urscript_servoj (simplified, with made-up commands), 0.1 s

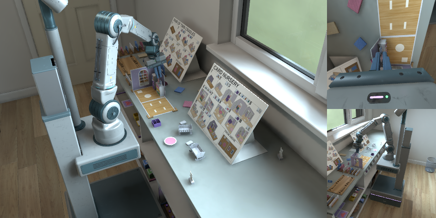R joints -24 10 13 118 -10 46 133, 419 235 857, 15 1 -99, -99 0 -15, 7. Torso joints 341. Base. Camera -110 -1229 1710, 29 77 -57, 92 -38 -5
servoj([-0.4186, 0.1678, 0.2225, 2.0583, -0.1663, 0.8042, 2.3180])
rq_move(240)
set_torso([0.341])
set_base([0.000, 0.000, 0.0000])

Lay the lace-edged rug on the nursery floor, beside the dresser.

servoj([-0.3789, 0.1226, 0.2125, 2.1053, -0.1342, 0.8015, 2.2324])
rq_move(236)
set_base([0.000, 0.000, 0.0003])
